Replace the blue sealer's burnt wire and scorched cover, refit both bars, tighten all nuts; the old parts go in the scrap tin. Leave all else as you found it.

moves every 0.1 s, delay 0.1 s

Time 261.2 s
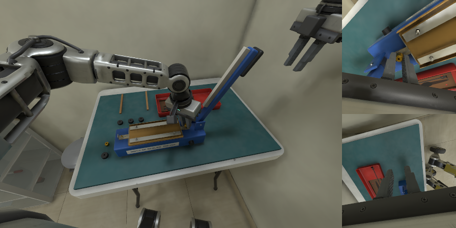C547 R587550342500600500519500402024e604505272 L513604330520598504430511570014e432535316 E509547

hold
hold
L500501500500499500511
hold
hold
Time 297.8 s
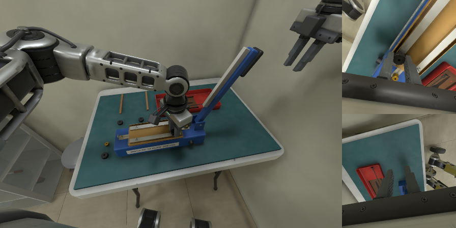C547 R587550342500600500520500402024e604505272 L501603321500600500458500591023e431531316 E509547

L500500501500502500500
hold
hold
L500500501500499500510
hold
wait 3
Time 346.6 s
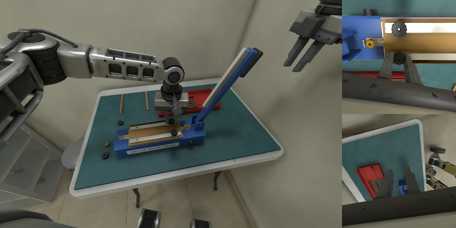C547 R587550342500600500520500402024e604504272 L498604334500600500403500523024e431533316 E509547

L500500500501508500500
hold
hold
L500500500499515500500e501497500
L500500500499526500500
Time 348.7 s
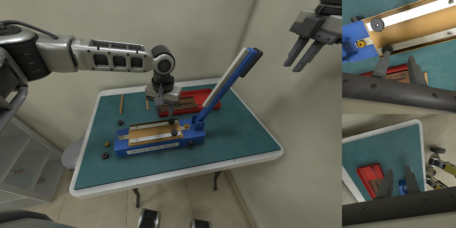C547 R587550342500600500519500402024e604504272 L487597338500600500401500512037e419528313 E509547

L458513511500444500500
L459515510500444500500
L459516509500444500500
L459516509500444500500e477504487
L459518509500444501500
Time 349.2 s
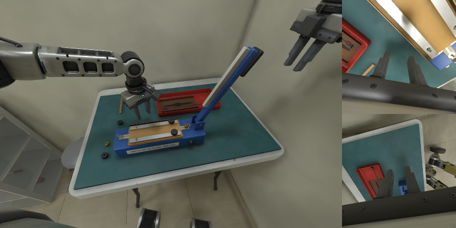C547 R587550342500600500520500402024e604504272 L465605343501600500441501419037e404531306 E509547

L459518509500445501500
L460518507500446500500
L463516506500449500500e484504488
L468515506500455500500
L476511505500466500500
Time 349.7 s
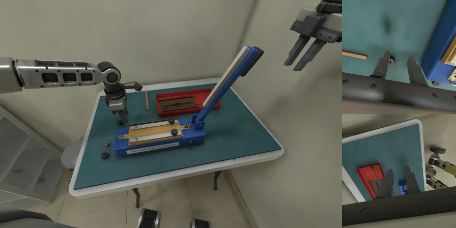C547 R587549342500600500520500402024e604504272 L443614347500600500536500407037e395534299 E509547

L483508503500477500500
L491504502500488500500
L497501501500495500500
hold
L500500500
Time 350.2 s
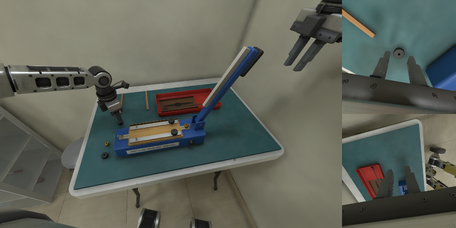C547 R587549342500600500520500402024e604504272 L437617349500600500563500422037e393536297 E509547

hold
hold
L500507500500500501496
L500514500
L500515499
L500512499
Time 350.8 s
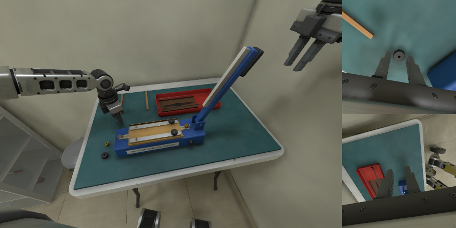C547 R587550342500600500520500402024e604504272 L437621348499600500563500422033e394537298 E509547

L500507500
hold
hold
hold
L500500500500500500467
hold
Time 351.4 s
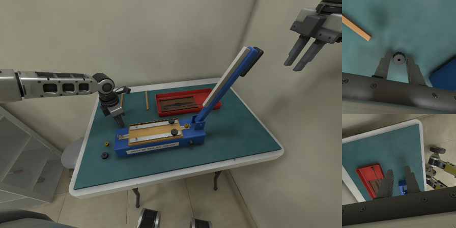C547 R587549342500600500520500402024e604504272 L437623349499600500563500422024e395538299 E509547

hold
hold
L500497500
L500491500
L502480498500495500500
L506469496500487499500e494485496
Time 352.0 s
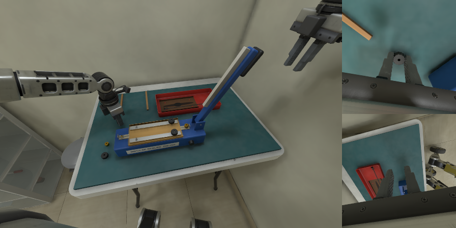C547 R587549342500600500520500402024e604504272 L437620348499600500564500423023e394537298 E509547

L511467492500473500500e496484497
L517473487500456500500e498490498
L521479484500447500500e500493500
L522481484500444500500e503491502
L522482484500443500500e505491504
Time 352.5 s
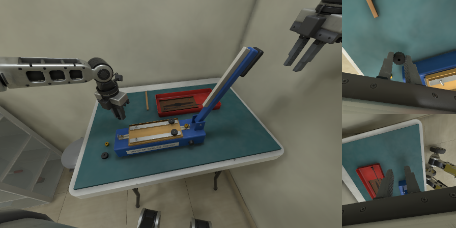C547 R587550342500600500520500402024e604505272 L445606342500600500598501483023e393530297 E509547

L522482483499443499500e504493503
L522482483500443499500e504492503
L522483482500443500500e505494504
L522483483500445500500e507491505
L519486484500450500500
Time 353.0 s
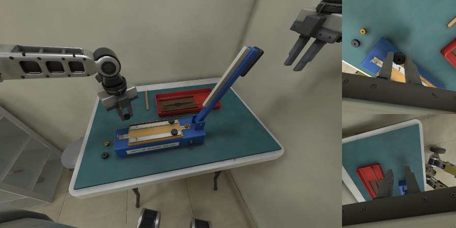C547 R587550342500600500520500402024e604504272 L457596333500600500563500578023e396526299 E509547

L516489487500459500500
L512492491500471499500
L507495495500482499500
L503497498499491500500
L501499499
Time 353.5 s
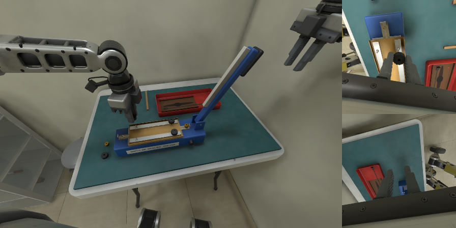C547 R587549342500600500519500402024e604504272 L464591328500600500511500599023e398524301 E509547

L500500500500499500500
hold
hold
L500513500
L500526500
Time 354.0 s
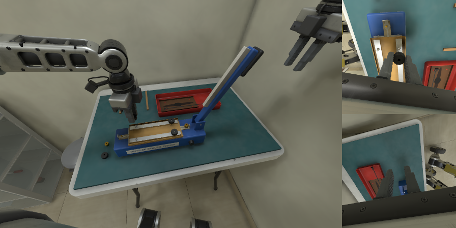C547 R587549342500600500520500402024e604504272 L464591328500600500509500600023e398524301 E509547

L500529500
L500523500500504500500
L500513500500523500500e502503502
L500505500501544500500e502498501
L500501500500554500500e500498500
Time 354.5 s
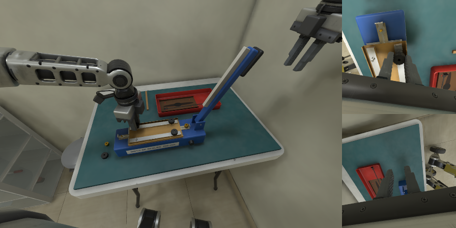C547 R587550342500600500520500402024e604504272 L464603328500600500523500597023e399529302 E509547

L500501500500556500500
L500501500500557500500
L500501500500557500500e500498500
L500501500500556500500
L500501500500556500500
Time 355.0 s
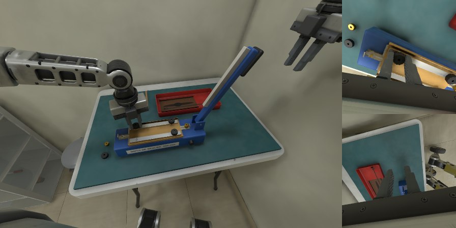C547 R587549342500600500520500402024e604504272 L464603328500600500598500519023e399528302 E509547

L500501500500556500500e500499500
L500501500500556500500
L500501500500556500500
L500501500500557500500e500499500
L500501500500557500500
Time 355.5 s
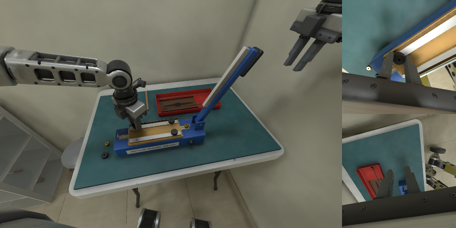C547 R587549342500600500520500402024e604504272 L464603328500600500565500424023e399528302 E509547

L500501500500556500500
L500501500500556500500e500498500
L500500500500556500500
L500500500500556500500
L500500500500556500500
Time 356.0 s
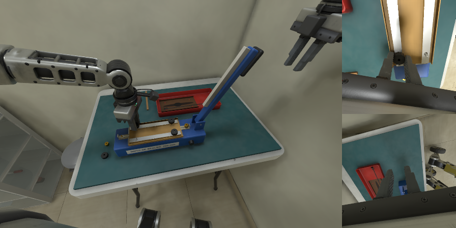C547 R587549342500600500519500402024e604504272 L464602328500600500466500406023e399528302 E509547

L500500500500557500500e502498501
L500500500500557500500
L500500500500556500500
L500500500500556500500
L500500500500556500500e502498501
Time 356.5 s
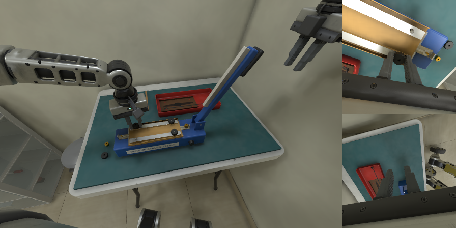C547 R587549342500600500520500402024e604504272 L464603328500600500401500484023e399528302 E509547

L500500500500556500500
L500500500500557500500
L500500500500553500500e500499500
L500500500500533500500
hold
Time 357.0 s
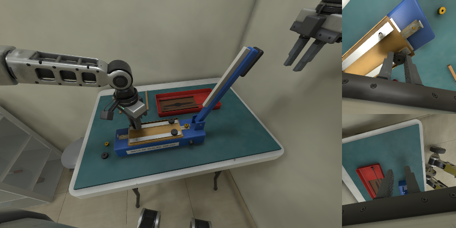C547 R587550342500600500520500402024e604504272 L464603328500600500433500574023e400527302 E509547

hold
L500500500500500500500
L500500500500500500510
hold
hold
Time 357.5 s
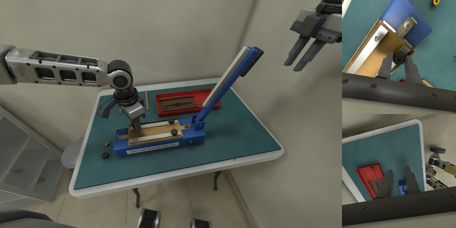C547 R587549342500600500519500402024e604504272 L464603328500600500436500577033e400527302 E509547

hold
L500500500500496500500
L500500500500476500500
L499500500500455500500
L499500500500445500500e498499499
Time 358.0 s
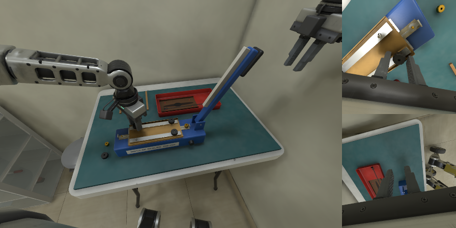C547 R587549342500600500520500402024e604504272 L464603328500600500413500550033e399528302 E509547

L500500500500444500500
L501500500500443500500
L500500500500443500500e501498500
L500499500500443500500
L501499500500443500500
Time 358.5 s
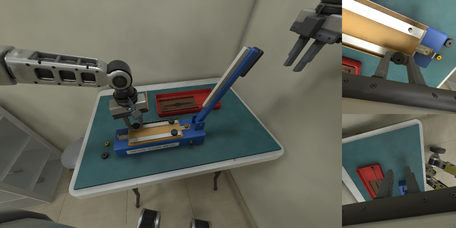C547 R587549342500600500519500402024e604504272 L464602328500600500414500448033e399527302 E509547

L500500500500443500500
L499501500500443500500e500499500
L500500500500443500500
L501500500500443500500
L500500500500443500500
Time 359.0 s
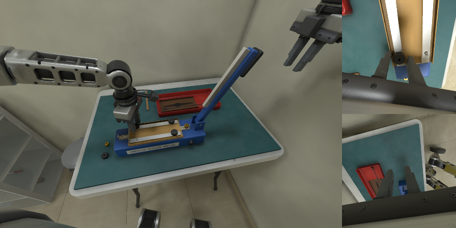C547 R587550342500600500520500402024e604504272 L464603328500600500504500400033e399528302 E509547

L500500500500443500500e500499500
L500500500500443500500
L500500500500443500500
L500500500500443500500e500498500
L499500500500443500500
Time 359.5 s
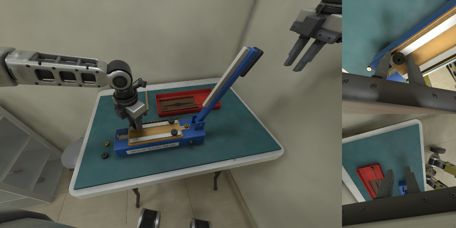C547 R587549342500600500519500402024e604504272 L464603328500600500590500456033e399528302 E509547

L500500500500443500500
L500500500500443499500
L500500500500443499500e501498500
L500500499500447500500
L500500500500467500500
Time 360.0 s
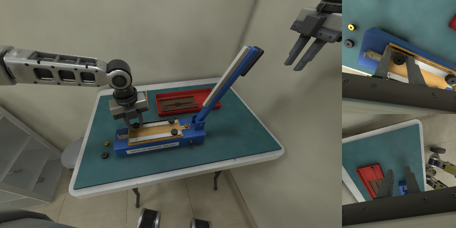C547 R587549342500600500519500402024e603504272 L464602328500600500583500556033e399527302 E509547

L500500500500488500500
hold
hold
L500500500500501500467
hold
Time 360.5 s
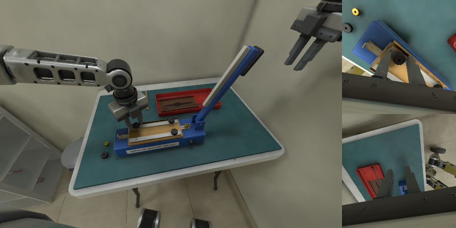C547 R587549342500600500520500402024e603504272 L464602328500600500577500564024e399528302 E509547

hold
hold
L500500500500504500500
L500500500500524500500
L500500500499545500500
L500500500499555500500e501498501
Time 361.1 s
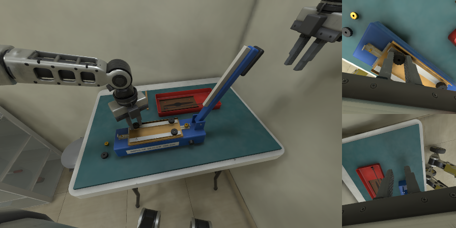C547 R587549342500600500520500402024e603504272 L464602328500600500590500543023e399528302 E509547

L500500500500556500500
L500500500500557500500
L500500500500557500500
L500500500500557500500e501497500
L500500500500557500500
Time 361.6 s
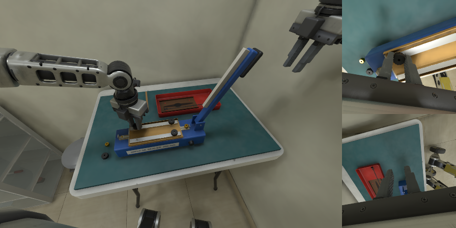C547 R587550342500600500519500402024e604505272 L464603328500600500582500442023e399529302 E509547

L500500500500557500500
L500500500500557500500
L500500500500557500500e499498500
L500500500500557500500
L500500500500557500500
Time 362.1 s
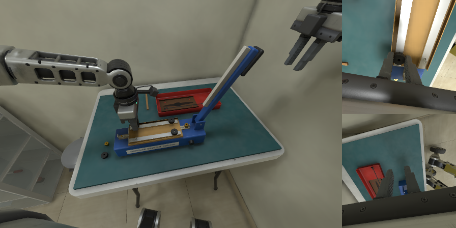C547 R587549342500600500520500402024e604504272 L464603328500600500499500400023e399528302 E509547

L500500500500557500500e500499500
L500500500500557500500
L500500500500557500500
L500500501500557500500e500498500
L500500501500557500500
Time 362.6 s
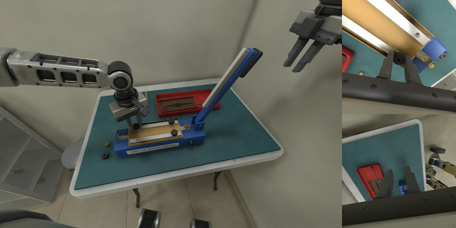C547 R587550342500600500520500402024e604505272 L464603328500600500407500462023e400528302 E509547

L500500501500557500500
L500500501500557500500e500499500
L500500501500557500500
L500500501500554500500
L500500501500534500500
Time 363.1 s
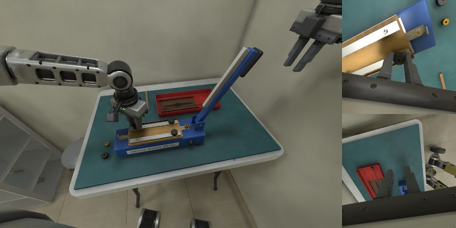C547 R587550342500600500519500402024e604504272 L464603328500600500422500563023e399528302 E509547

hold
hold
hold
L500500500500500500510
hold
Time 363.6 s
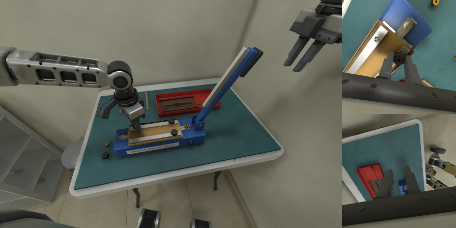C547 R587550342500600500520500402024e604504272 L464603328500600500436500577031e399528302 E509547

hold
hold
L500500500500487500500e500497500
L500500500500464500500
L501500500500448500500
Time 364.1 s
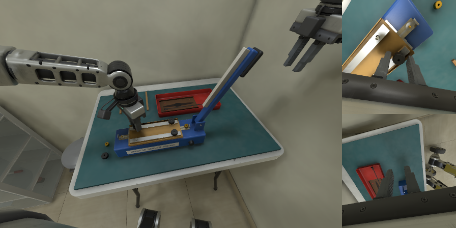C547 R587550342500600500520500402024e604504272 L464603328500600500419500559033e400528302 E509547

L500501500500444500500e500500500
L500500500500443500500
L500499500500443500500
L500500500500443500500e500499500
L500501500500443500500
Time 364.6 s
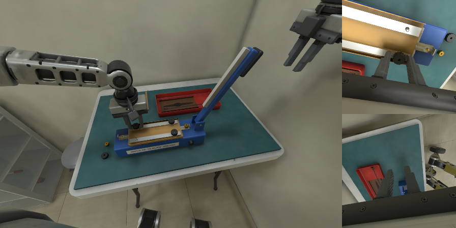C547 R587550342500600500520500402024e604504272 L464603328500600500409500458033e399528302 E509547

L500500500500443500500
L500500500500443500500e500500500
L500500500500443500500
L500500500500443500500
L500500500500443500500e501498500
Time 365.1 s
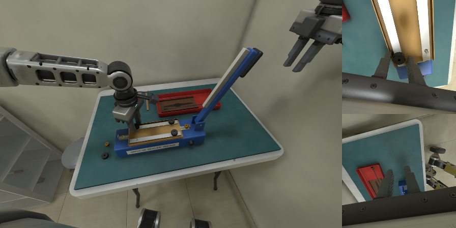C547 R587550342500600500520500402024e604504272 L464603328500600500493500400033e399529302 E509547

L500500500500443500500
L500499500500443500500
L500500500500443500500
L500500500500443500500e502499501
L500500500500443500500
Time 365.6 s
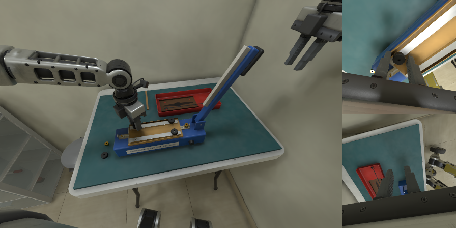C547 R587549342500600500519500402024e604504272 L464602328500600500584500447033e399528302 E509547

L500500500500443500500
L500500500500443500500
L500500500500443500500e500498500
L500500500500443500500
L500500500500456500500
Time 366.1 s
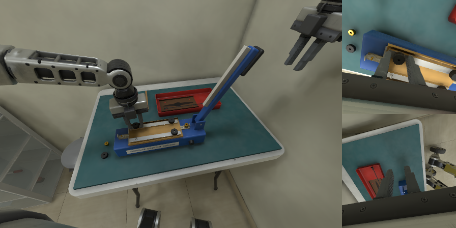C547 R587549342500600500520500402024e603504272 L464602328500600500587500549033e399528302 E509547

L500500500500479500500
hold
hold
L500500500500500500467
hold
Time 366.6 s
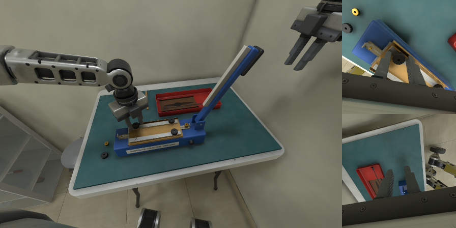C547 R587549342500600500520500402024e603504272 L464602328499600500577500564024e399528302 E509547

hold
hold
L500500500500504499500
L500501500500524499500
L500501500500545500500e499498500
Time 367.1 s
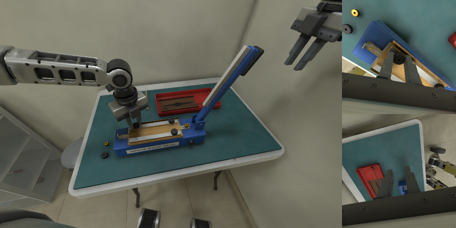C547 R587549342500600500520500402024e603504272 L464602328500600500585500552023e399528302 E509547

L500501500500555500500
L500501500500557500500
L500501500500557500500e500499500
L500501500500557500500
L500501500500557500500
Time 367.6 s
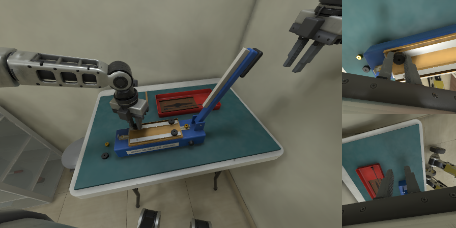C547 R587550342500600500520500402024e604505272 L464603328500600500587500451023e399529302 E509547

L500501500500557500500
L500501500500557500500e501497500
L500501500500557500500
L500501500500557500500
L500501500500557500500
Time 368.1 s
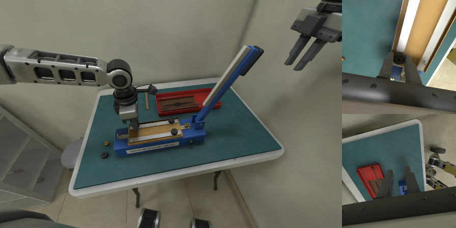C547 R587549342500600500519500402024e603504272 L464602328500600500500500400023e399528302 E509547

L500501500500557500500e502497501
L500501500500557500500
L500501500500557500500
L500501500500557500500
L500501500500557500500e500500500
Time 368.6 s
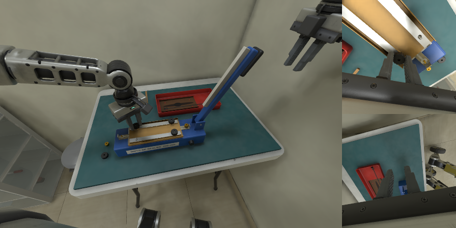C547 R587549342500600500520500402024e604504272 L464603328500600500412500452023e399528302 E509547

L500501500500557500500
L500501500500558500500
L500501500500557500500e500498500
L500501500500557500500
L500501500500553500500
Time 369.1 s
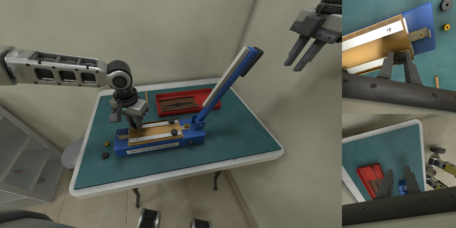C547 R587550342500600500520500402024e604504272 L464603328500600500416500555023e399528302 E509547

L500501500500533500500
L500501500500512500500
hold
hold
L500501500500500500510
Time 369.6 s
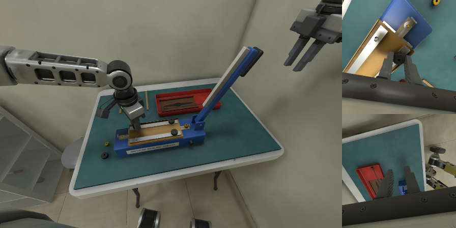C547 R587550342500600500520500402024e604504272 L464603328500600500436500577023e399528302 E509547

hold
hold
hold
L500499500500496500500
L500499500500476500500e500497500
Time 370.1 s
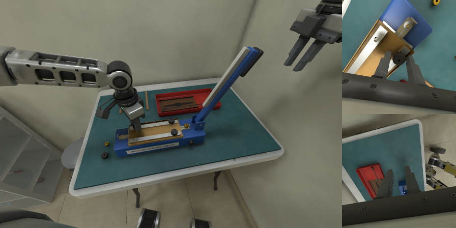C547 R587550342500600500520500402024e604504272 L464603328500600500435500576033e399528302 E509547

L500500500500455500500
L500500500500446500500
L500500500500444500500e500499500
L500500500500444500500
L500500500500444500500
